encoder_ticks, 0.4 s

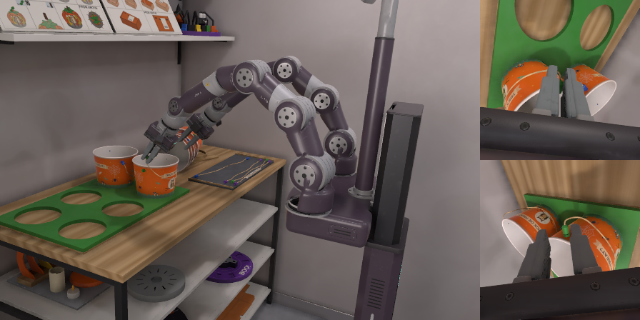R joints -5 26 18 85 18 10 -102, 644 -123 186, 65 11 -75, -76 2 -65, 28. L joints -7 24 21 78 -12 24 -64, 631 138 194, 56 2 -83, 82 16 55, 10. Torso joints 683. Base. Camera -198 1320 628, 37 -88 -29, -91 -40 6
1987,2348,2253,3010,2248,2163,886,28,1969,2325,2284,2934,1913,2319,1316,10,683,0,0,2048

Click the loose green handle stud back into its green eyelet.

1987,2348,2253,3011,2247,2162,887,28,1964,2353,2314,2921,1897,2197,1307,0,683,0,0,2048
